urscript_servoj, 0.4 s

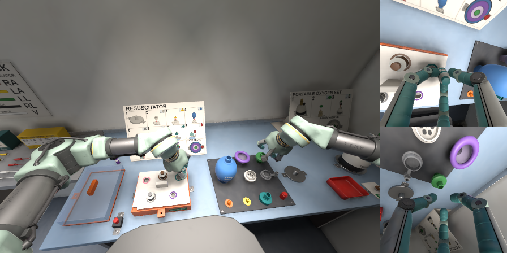R joints 78 75 -84 125 -155 96 -157, 475 -417 146, 46 -21 -86, 89 8 45, 31, tips 0 -24 147, 20 12 146, -20 12 147. L joints 76 20 -86 116 -146 99 16, 446 -20 103, 21 -24 -95, 63 -71 32, 20, tips 0 19 146, 16 -9 147, -15 -9 146. Torso joints 376. Base. Camera 110 -12 615, 77 -10 -63, -12 -99 0
servoj([1.3539, 1.3032, -1.4653, 2.1821, -2.7005, 1.6702, -2.7340]) # right
rq_move(200) # right
set_thumb([0.000, -0.024, 0.147]) # right
set_index([0.020, 0.012, 0.146]) # right
set_middle([-0.020, 0.012, 0.147]) # right
servoj([1.3258, 0.3552, -1.4939, 2.0173, -2.5470, 1.7250, 0.2749]) # left
rq_move(218) # left
set_thumb([0.000, 0.019, 0.146]) # left
set_index([0.016, -0.009, 0.147]) # left
set_middle([-0.015, -0.009, 0.146]) # left
set_torso([0.376])
set_base([0.000, 0.000, 0.0000])

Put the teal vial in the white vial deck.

servoj([1.3532, 1.3038, -1.4652, 2.1809, -2.6999, 1.6691, -2.7344]) # right
rq_move(199) # right
set_index([0.021, 0.012, 0.146]) # right
set_middle([-0.020, 0.011, 0.147]) # right
servoj([1.3004, 0.4024, -1.5031, 2.0575, -2.5747, 1.7246, 0.3124]) # left
rq_move(245) # left
set_thumb([0.000, 0.015, 0.145]) # left
set_index([0.009, -0.006, 0.144]) # left
set_middle([-0.009, -0.006, 0.144]) # left
set_base([0.000, 0.000, 0.0005])
